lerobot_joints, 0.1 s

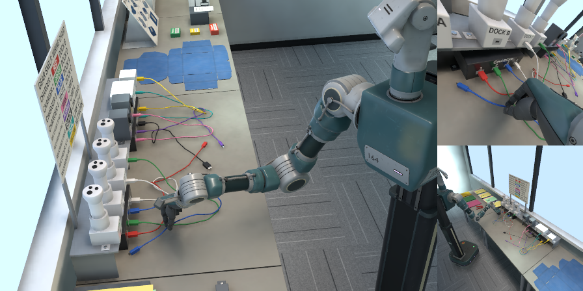R joints 8 23 10 92 -14 -90 79, 479 -465 48, 14 0 -99, 1 -100 0, 0, tips 15 40 126, 16 55 126, 6 44 74, -10 40 66, -22 39 59. Torso joints 733. Base. Camera 995 636 1168, -45 -69 -57, -82 57 -5
{"j1.pos": 8.4, "j2.pos": 23.0, "j3.pos": 10.4, "j4.pos": 92.4, "j5.pos": -14.0, "j6.pos": -89.6, "j7.pos": 78.9, "grip.pos": 0, "thumb_x.pos": 14.9, "thumb_y.pos": 40.0, "thumb_z.pos": 125.9, "index_x.pos": 16.1, "index_y.pos": 54.5, "index_z.pos": 126.4, "middle_x.pos": 6.0, "middle_y.pos": 43.8, "middle_z.pos": 74.4, "ring_x.pos": -9.9, "ring_y.pos": 39.8, "ring_z.pos": 65.7, "little_x.pos": -21.5, "little_y.pos": 39.3, "little_z.pos": 59.3, "t1.pos": 733.3, "forward.pos": 0.0, "left.pos": 0.0, "turn_left.pos": 0.0}

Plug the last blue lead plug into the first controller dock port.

{"j1.pos": 6.0, "j2.pos": 17.0, "j3.pos": 9.3, "j4.pos": 99.1, "j5.pos": -21.7, "j6.pos": -98.8, "j7.pos": 86.5, "grip.pos": 0, "thumb_x.pos": 17.9, "thumb_y.pos": 67.0, "thumb_z.pos": 113.9, "index_x.pos": 21.1, "index_y.pos": 27.5, "index_z.pos": 114.4, "middle_x.pos": 6.0, "middle_y.pos": 43.8, "middle_z.pos": 71.6, "ring_x.pos": -9.9, "ring_y.pos": 39.9, "ring_z.pos": 62.8, "little_x.pos": -20.5, "little_y.pos": 39.3, "little_z.pos": 56.3, "t1.pos": 733.3, "forward.pos": -0.1, "left.pos": 0.1, "turn_left.pos": 0.0}
